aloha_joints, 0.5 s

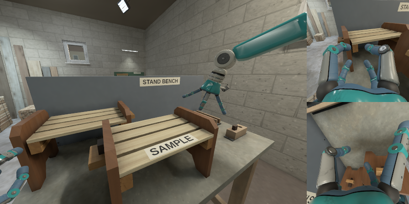R joints 65 105 -84 106 107 -50 -106, 403 -520 180, 27 14 -95, -44 90 0, 50, tips 0 -31 123, 96 0 109, 0 32 123, -95 0 110. L joints 68 41 -113 121 -42 -85 -107, 452 91 159, 92 -40 -3, -28 -68 68, 48, tips 0 31 123, 31 0 123, 0 -31 124, -31 0 123. Torso joints 486. Base. Head -35 15. Camera 152 -54 328, 79 -56 -26, -58 -81 0
[1.194, 0.714, -1.967, 2.119, -0.731, -1.483, -1.865, 0.38, 0.000, 0.031, 0.123, 0.031, 0.000, 0.123, 0.000, -0.031, 0.124, -0.031, 0.000, 0.123, 1.140, 1.839, -1.470, 1.854, 1.861, -0.867, -1.851, 0.39, 0.000, -0.031, 0.123, 0.096, 0.000, 0.109, 0.000, 0.032, 0.123, -0.095, 0.000, 0.110, 0.486, 0.000, 0.000, 0.000, -0.619, 0.263]

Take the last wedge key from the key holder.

[1.194, 0.713, -1.967, 2.119, -0.730, -1.483, -1.865, 0.38, 0.000, 0.031, 0.123, 0.031, 0.000, 0.123, 0.000, -0.031, 0.124, -0.031, 0.000, 0.123, 0.977, 1.975, -1.574, 1.765, 1.970, -0.667, -1.834, 0.40, 0.000, -0.032, 0.122, 0.096, 0.000, 0.109, 0.000, 0.032, 0.123, -0.097, 0.000, 0.108, 0.486, 0.000, 0.000, 0.000, -0.618, 0.263]
